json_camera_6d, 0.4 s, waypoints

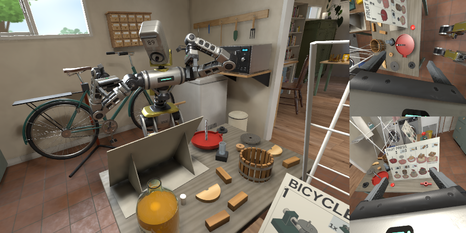R -291 -122 899, 67 59 -45, -71 34 -61, 110. L 101 -260 1060, 3 100 -7, -26 8 96, 110. Base. Camera 570, -6 -92 -39
{"right": {"position": [-0.291, -0.122, 0.899], "rotation": [0.206, -0.734, -0.648, -0.713, 0.341, -0.612], "gripper": 0.110}, "left": {"position": [0.101, -0.260, 1.060], "rotation": [-0.965, 0.009, -0.263, -0.261, 0.080, 0.962], "gripper": 0.110}, "base": [0.000, 0.000, 0.000]}

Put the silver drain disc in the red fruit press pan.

{"right": {"position": [-0.292, -0.122, 0.899], "rotation": [0.206, -0.733, -0.648, -0.713, 0.342, -0.613], "gripper": 0.110}, "left": {"position": [0.101, -0.260, 1.059], "rotation": [-0.965, 0.010, -0.263, -0.261, 0.079, 0.962], "gripper": 0.110}, "base": [0.101, -0.010, -0.202]}
